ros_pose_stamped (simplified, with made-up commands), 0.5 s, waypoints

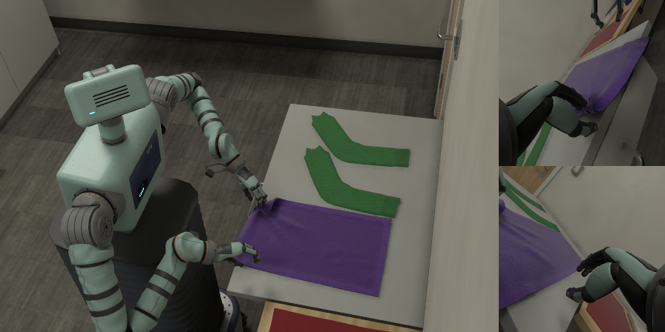R 370 -56 861, 41 16 -90, 84 32 44, 34, tips 13 16 105, 18 63 105, 4 63 105. L 319 200 815, 22 -11 -97, -86 45 -25, 35, tips 12 -16 105, 18 -63 106, 4 -62 105. Base. Camera 786 -986 2320, -25 64 -73, 96 27 -10
right_pose: {position: {x: 0.3699, y: -0.0558, z: 0.8605}, orientation: {x: 0.552, y: 0.803, z: 0.185, w: 0.127}}
right_gripper: {position: 0.0341}
right_thumb: {thumb_x: 0.0128, thumb_y: 0.0161, thumb_z: 0.1046}
right_index: {index_x: 0.0179, index_y: 0.0626, index_z: 0.1051}
right_middle: {middle_x: 0.0035, middle_y: 0.0629, middle_z: 0.1051}
left_pose: {position: {x: 0.3186, y: 0.2005, z: 0.8146}, orientation: {x: -0.513, y: 0.849, z: -0.107, w: 0.066}}
left_gripper: {position: 0.0346}
left_thumb: {thumb_x: 0.0125, thumb_y: -0.0156, thumb_z: 0.1046}
left_index: {index_x: 0.0179, index_y: -0.0633, index_z: 0.1056}
left_middle: {middle_x: 0.0037, middle_y: -0.0624, middle_z: 0.1052}
base: {forward: 0.0000, left: 0.0000, turn_left: 0.000}

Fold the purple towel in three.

right_pose: {position: {x: 0.3701, y: -0.0558, z: 0.8605}, orientation: {x: 0.552, y: 0.803, z: 0.186, w: 0.127}}
right_gripper: {position: 0.0343}
right_thumb: {thumb_x: 0.0129, thumb_y: 0.0155, thumb_z: 0.1043}
right_middle: {middle_x: 0.0035, middle_y: 0.0637, middle_z: 0.1053}
left_pose: {position: {x: 0.3187, y: 0.2005, z: 0.8144}, orientation: {x: -0.513, y: 0.849, z: -0.107, w: 0.066}}
left_gripper: {position: 0.0604}
left_thumb: {thumb_x: 0.0124, thumb_y: 0.0105, thumb_z: 0.1035}
left_index: {index_x: 0.0128, index_y: -0.0892, index_z: 0.1039}
left_middle: {middle_x: 0.0051, middle_y: -0.0369, middle_z: 0.0659}
base: {forward: 0.0000, left: 0.0001, turn_left: 0.000}
